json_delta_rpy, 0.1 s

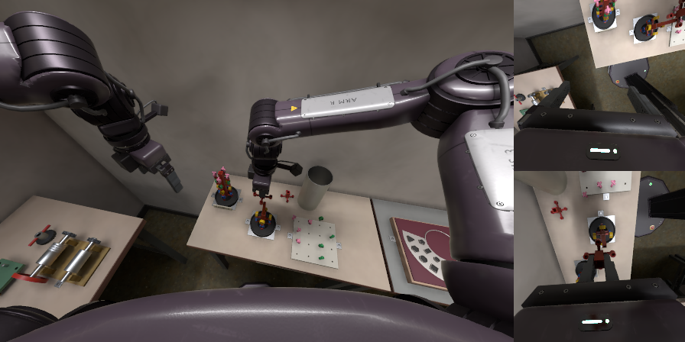R 436 -26 265, 0 0 -100, -98 21 0, 17. L 394 242 404, 0 0 -100, -50 -87 0, 110. Base. Camera 132 1 756, 62 -1 -78, -2 -100 0

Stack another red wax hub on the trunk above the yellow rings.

{"right": {"position": {"x": -3.6, "y": -1.9, "z": -1.5}, "grip": 0.14}}
